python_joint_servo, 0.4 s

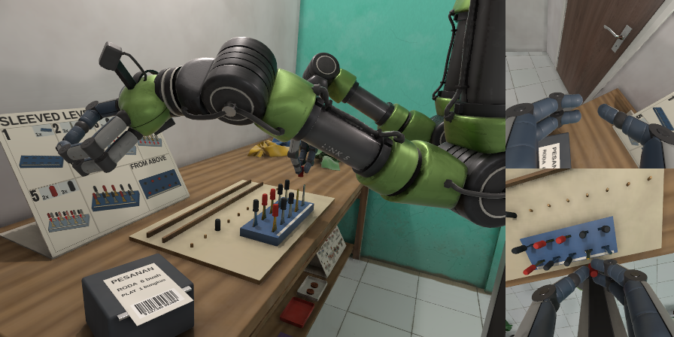R joints -19 -6 126 35 -97 129, 386 -47 145, 0 0 -100, -14 -99 0, 2, tips 0 -8 145, 12 10 147, -12 11 146. L joints 36 -12 128 44 -49 86, 509 474 262, 65 57 -51, 75 -58 32, 20, tips 0 19 130, 12 -18 131, -12 -18 130. Torso joints 647. Base. Camera 109 739 364, 44 -86 -27, -88 -47 4
right.servo_j([-0.334, -0.108, 2.197, 0.618, -1.699, 2.247])
right.gripper.move(0.002)
right.move_thumb(0.000, -0.008, 0.145)
right.move_index(0.012, 0.010, 0.147)
right.move_middle(-0.012, 0.011, 0.146)
left.servo_j([0.629, -0.205, 2.240, 0.775, -0.847, 1.496])
left.gripper.move(0.020)
left.move_thumb(0.000, 0.019, 0.130)
left.move_index(0.012, -0.018, 0.131)
left.move_middle(-0.012, -0.018, 0.130)
torso.move(0.647)
base.move(0.000, 0.000, 0.000)

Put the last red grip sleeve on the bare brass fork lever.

right.servo_j([-0.353, -0.130, 2.130, 0.606, -1.615, 2.209])
right.gripper.move(0.000)
right.move_thumb(0.000, -0.006, 0.145)
right.move_index(0.012, 0.008, 0.145)
right.move_middle(-0.012, 0.008, 0.145)
